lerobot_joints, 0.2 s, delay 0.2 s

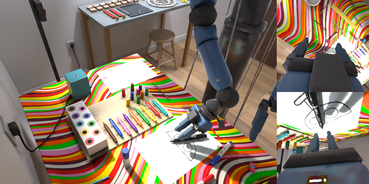R joints -54 19 43 -42 -71 111, 432 27 60, 49 -41 -77, 64 77 -1, 29. L joints 7 6 119 -3 -104 7, 507 282 328, 34 9 -94, 26 -97 0, 94. Torso joints 831. Base. Camera 905 205 711, -57 -47 -67, -64 77 0
{"right_j1.pos": -54.1, "right_j2.pos": 18.5, "right_j3.pos": 43.4, "right_j4.pos": -42.4, "right_j5.pos": -71.5, "right_j6.pos": 111.3, "right_grip.pos": 31, "left_j1.pos": 7.4, "left_j2.pos": 5.6, "left_j3.pos": 119.0, "left_j4.pos": -2.7, "left_j5.pos": -104.5, "left_j6.pos": 6.6, "left_grip.pos": 100, "t1.pos": 831.4, "forward.pos": 0.0, "left.pos": 0.0, "turn_left.pos": 0.0}

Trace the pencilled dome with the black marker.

{"right_j1.pos": -54.5, "right_j2.pos": 20.0, "right_j3.pos": 39.9, "right_j4.pos": -43.0, "right_j5.pos": -70.3, "right_j6.pos": 113.3, "right_grip.pos": 31, "left_j1.pos": 7.5, "left_j2.pos": 5.7, "left_j3.pos": 118.9, "left_j4.pos": -2.6, "left_j5.pos": -104.4, "left_j6.pos": 6.6, "left_grip.pos": 100, "t1.pos": 831.4, "forward.pos": -0.1, "left.pos": 0.0, "turn_left.pos": 0.0}
